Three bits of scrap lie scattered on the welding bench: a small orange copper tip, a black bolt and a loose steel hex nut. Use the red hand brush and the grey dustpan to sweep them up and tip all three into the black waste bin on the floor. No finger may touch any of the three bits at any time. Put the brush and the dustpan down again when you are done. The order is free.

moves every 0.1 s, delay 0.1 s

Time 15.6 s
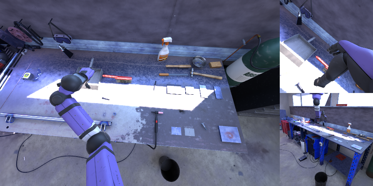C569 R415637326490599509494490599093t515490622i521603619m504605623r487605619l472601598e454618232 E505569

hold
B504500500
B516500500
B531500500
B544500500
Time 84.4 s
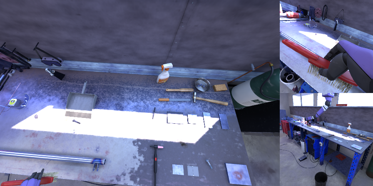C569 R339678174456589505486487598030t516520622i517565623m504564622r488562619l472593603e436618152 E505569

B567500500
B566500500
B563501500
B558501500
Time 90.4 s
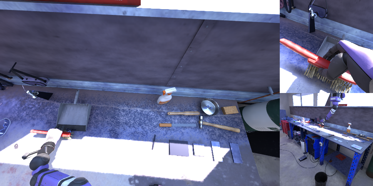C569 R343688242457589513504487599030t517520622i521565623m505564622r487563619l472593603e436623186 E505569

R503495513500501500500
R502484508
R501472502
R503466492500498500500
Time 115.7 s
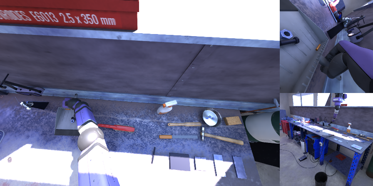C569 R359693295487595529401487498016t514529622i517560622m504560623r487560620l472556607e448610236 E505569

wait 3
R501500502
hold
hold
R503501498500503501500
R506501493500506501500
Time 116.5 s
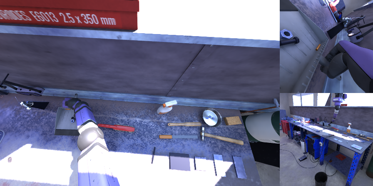C569 R360693295487595529401488498016t514529622i517560622m504560623r487561620l472556607e448609236 E505569

R510500486500509500500
R511500481500510500500
R510500479501511501500
R510500480501512501500
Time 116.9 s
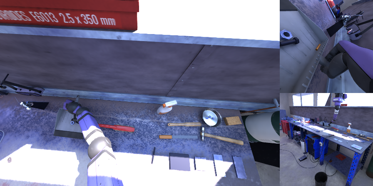C569 R363693291491595530401488509016t514529622i517560622m504560623r487561620l472556607e455623224 E505569

R509500479500512501500
R508500479500512501500
R507499479501511500500
R506499478501511500500
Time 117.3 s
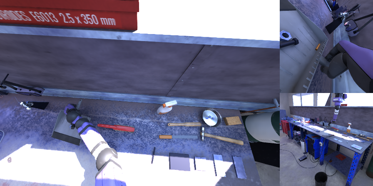C569 R368693282496595531404487526016t514529622i517559622m504560623r487561620l472556607e461633211 E505569

R505500478500512500500
R504500479500512501500
R503499479501512501500t506542477i503478491r501491497
R503500478501511500500
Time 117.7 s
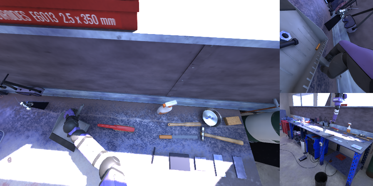C569 R370693273501595531410487541016t514529622i517559622m504560623r487561620l472556607e464636202 E505569

R501499477501511500500
R500499478501512500500i499480493
R499500478500512500500i499481493
R498499478500511500500
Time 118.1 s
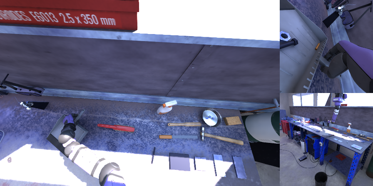C569 R372693264506595531418487556016t513529622i520559622m504560623r487562620l472556607e464638195 E505569

R498499478501511500500i500479492
R497500478501512499500i497483494
R495499478500512499500
R494499478500512500500i499480493r501490496
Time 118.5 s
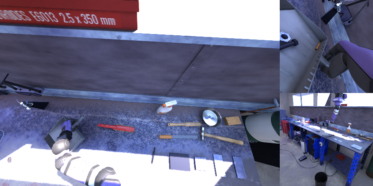C569 R372693254511595530428487568016t513529622i521559622m504560623r487562620l472556607e459636190 E505569

R494499479501511500500t507541477i498481493
R493499479501511500500
R492499479500512500500
R491499479500512499500
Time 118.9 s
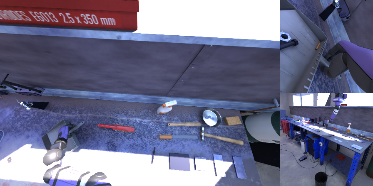C569 R370693245516595528440487579016t513529622i523559622m504560623r487562620l472556607e451633186 E505569

R490499480501511499500t508541477i496483494
R489499480501511500500
R491499484500510500500
R493499488500507500500i499480493
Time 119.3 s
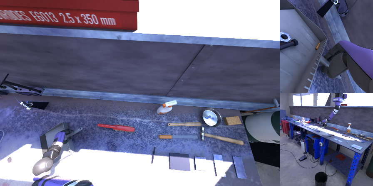C569 R366693236520595525454487588016t513529622i521560622m504561623r487562620l472556607e438624182 E505569

hold
R499499498
Ri495482493r501491497
R500499500501501500500
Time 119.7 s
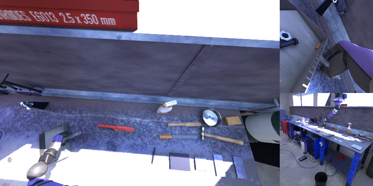C569 R365693233522595523460487591016t515529622i526560622m504560623r487561620l472556607e433620180 E505569

hold
Ri498479493
R500499500500500500500t505532486i500484495m500489495r501493498
Rt501511497i501494499m500496499r500498499
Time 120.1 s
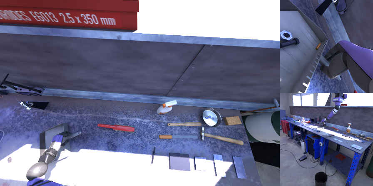C569 R365693233522595523460487591016t515530622i519561622m504561623r487561620l472556607e432619180 E505569

Rt500499500i502501500m500501500r500501500l500501500
R499500500t499499499i500503500m501503500r500503500l500502500
Rt499498499i500505500m500504499r500504500l500504500
Rt499497499i500507500m500505499r500505500
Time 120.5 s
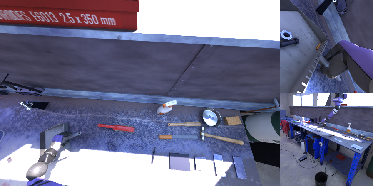C569 R365693233522595523460487591021t515526622i521562623m504562623r487562620l472557608e432619180 E505569

Rt500491500i500513500m500512500r500509500l499514500
Rm500512500r500510500l500517500
Rt500495500i500506500r500509500
Rt500499500m500503500l501508499
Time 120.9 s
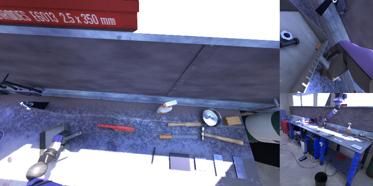C569 R365693233522595523460487591039t515519622i521574623m504573623r487571620l471570608e432619180 E505569

Rt500501500
hold
Ri500501500l500501500
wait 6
R500493499
R499485500
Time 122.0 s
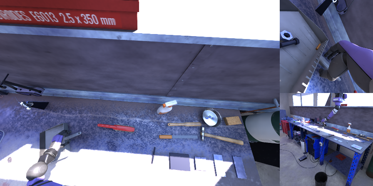C569 R365693233522595523460487591042t515519622i521576623m504576623r487576620l472578607e432619180 E505569

R495477504500498500500
R489475508500494501500
R479484515499489502500
R471495519498485502500
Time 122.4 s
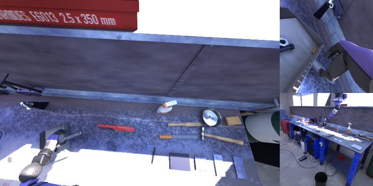C569 R362684235520595524457487589042t515519622i521576623m504576623r487576620l472578607e433620181 E505569

R468500520498482503500
R469500517498482504500
R473501515498482504500
R472499512498482504500
